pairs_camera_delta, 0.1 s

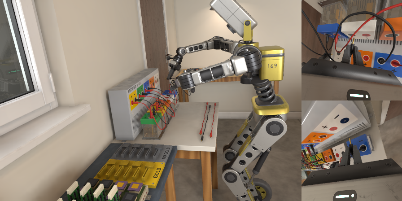R 137 -170 1764, -41 91 9, 41 10 91, 11. L 148 -82 1629, -56 39 73, -72 22 -66, 11. Base. Camera 579, -11 -95 -29

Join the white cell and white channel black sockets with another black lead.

R: position x=-27 y=+3 z=+12 rotation rx=-1.2 ry=-5.7 rz=+0.3 grip=-10 | L: position x=-14 y=+2 z=+24 rotation rx=+5.6 ry=-4.0 rz=+0.6 grip=-11 | base forward=+0 left=+0 turn_left=+0.0
